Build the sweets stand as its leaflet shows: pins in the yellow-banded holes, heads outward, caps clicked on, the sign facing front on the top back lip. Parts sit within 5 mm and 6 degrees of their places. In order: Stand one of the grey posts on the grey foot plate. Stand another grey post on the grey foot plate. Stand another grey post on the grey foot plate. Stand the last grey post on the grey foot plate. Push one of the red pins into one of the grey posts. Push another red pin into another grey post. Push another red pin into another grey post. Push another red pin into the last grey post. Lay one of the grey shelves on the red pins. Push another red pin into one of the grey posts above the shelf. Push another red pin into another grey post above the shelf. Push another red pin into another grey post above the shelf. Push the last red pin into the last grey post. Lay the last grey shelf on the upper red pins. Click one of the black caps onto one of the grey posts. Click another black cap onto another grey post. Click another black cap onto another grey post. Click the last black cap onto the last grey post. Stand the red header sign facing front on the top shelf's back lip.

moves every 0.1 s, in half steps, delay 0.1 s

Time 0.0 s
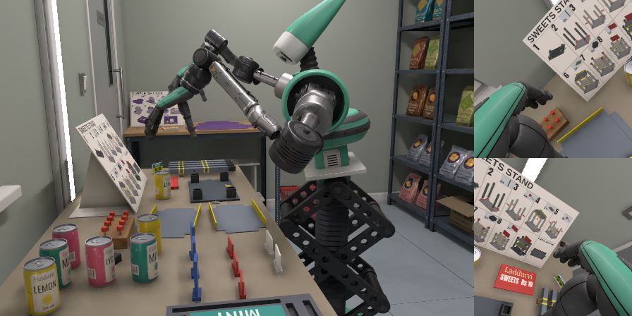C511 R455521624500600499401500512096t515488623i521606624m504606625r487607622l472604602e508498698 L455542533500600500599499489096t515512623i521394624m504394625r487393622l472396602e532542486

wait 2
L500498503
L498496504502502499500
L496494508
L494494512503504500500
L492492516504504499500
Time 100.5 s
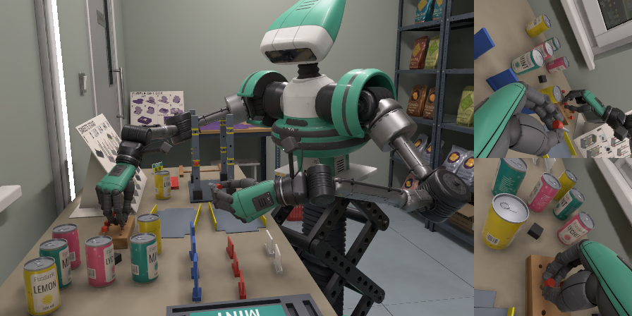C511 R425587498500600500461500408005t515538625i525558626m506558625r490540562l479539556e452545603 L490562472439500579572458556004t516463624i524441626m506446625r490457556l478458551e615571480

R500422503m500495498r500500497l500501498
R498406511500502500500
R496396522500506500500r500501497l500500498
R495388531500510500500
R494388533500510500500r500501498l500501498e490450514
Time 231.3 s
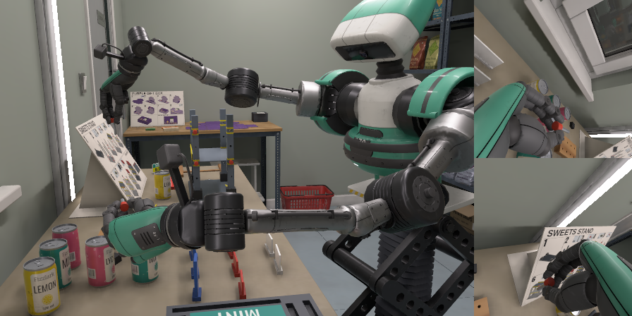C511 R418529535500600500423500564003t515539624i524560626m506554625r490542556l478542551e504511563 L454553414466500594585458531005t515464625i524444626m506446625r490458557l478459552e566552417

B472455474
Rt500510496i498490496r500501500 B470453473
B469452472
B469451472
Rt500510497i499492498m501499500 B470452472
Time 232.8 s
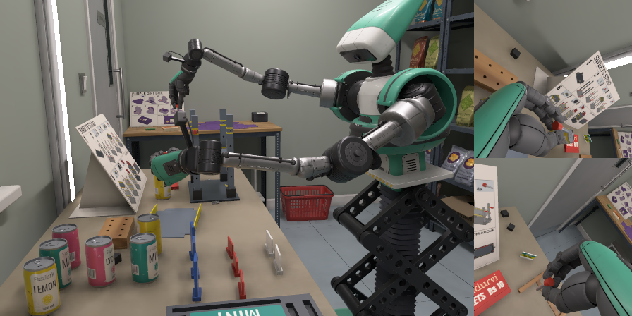C511 R445529641500600499440500580004t515538624i524559625m507555625r490543556l478542551e535511649 L453552515487500599590458511005t515464624i524444626m506446625r490458557l478459552e563552492

hold
hold
hold
hold
hold
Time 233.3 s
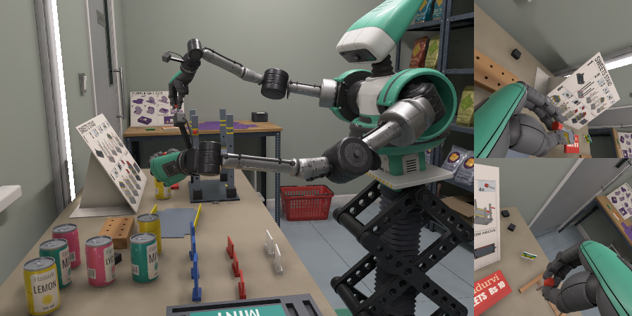C511 R444529640500600500440500580004t515538624i524559625m507555625r490543556l478542551e534511648 L453552514487500599590458511005t515464624i524444626m506446625r490458557l478459552e563552491

R500496500498500501500 L503500500
R501484504485496503500 L512496513
R500470510469490505500 L524494527
R498458514459486507500t501510497 L539494541
R498452514453486509500 L548492550
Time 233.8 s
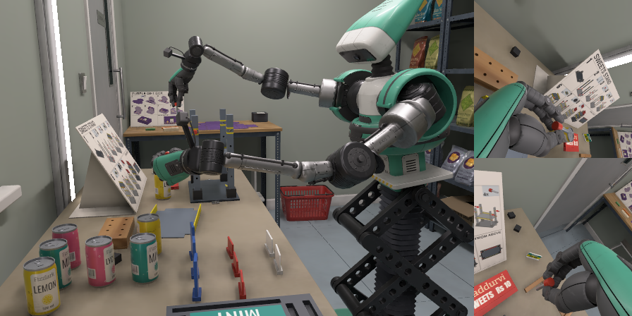C511 R444526640498599489437507577004t515538624i524559625m507555625r490543556l478542551e535511651 L455552517487500599590458511005t515464624i524444626m506446625r490458557l478459552e566556490

R498454514450484509500 L550492553t504490497
R498458514450484509500 L550492553t504491497
R503468515450484509500 L550492553
R512478516450484509500 L549492551m501501499
R522494517449484507500 L548492554
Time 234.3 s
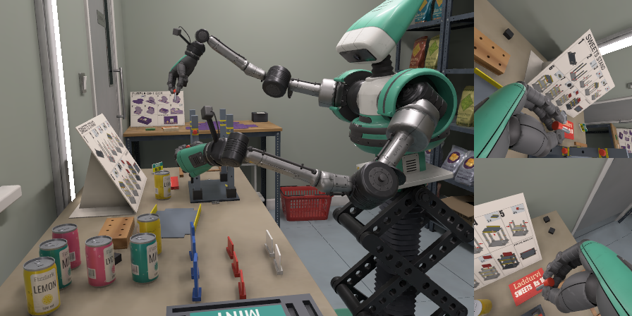C511 R444515642495585447426532559004t515538624i524559625m507555625r490543556l478542551e538510660 L468550530487500599590458512005t515464624i524443626m506446625r490458557l478459552e578567486

R534510517449484507500 L548492554
R551534520451486508500e542596586 L548492554
R568554523451486508500 L549492551
R578570523451486508500 L550490553e527506486
R582578522453484506500 L550492553
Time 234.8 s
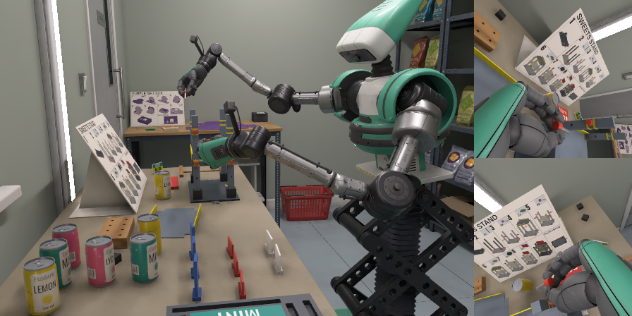C511 R454519645499553415416546530004t515538624i524559625m507555625r490543556l478542551e546530679 L480548544487500599590458512005t516464624i525443626m507445625r490458557l478459552e587571483

R584580518456484507500 L549492551
R583580517456486507500 L545494549500500500500
R579578517457486506500 L540494543
R573574517462486505500 L533494536
R558560513469490505500 L524496527
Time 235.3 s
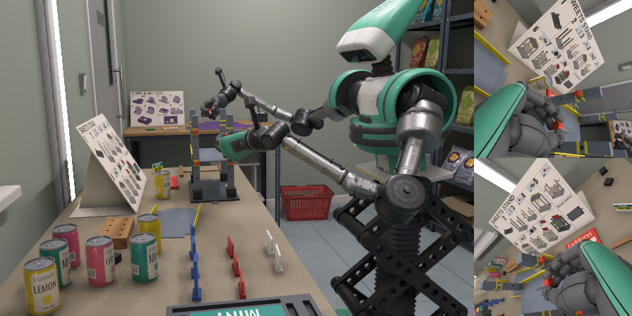C511 R475537650507517402411546501004t515538624i524559625m507555625r490543556l478542551e571555693 L493547557487500599590458512005t516464624i525443626m507445625r490458557l478459552e592573481

R540544508478492503500 L518498519
R521524502488494501500 L509498509
hold
L500500500
hold
